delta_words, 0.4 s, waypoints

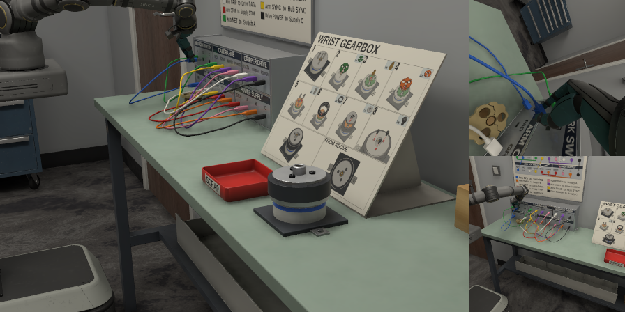R -150 291 2011, 30 94 18, -43 -4 90, 5, tips 13 26 105, 13 48 106, 6 38 53. Base. Camera 1224, -1 30 96, 100 4 0

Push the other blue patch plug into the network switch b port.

R right 2 ccw 3 tipright 1 close 5t501514496i503486495m500500500
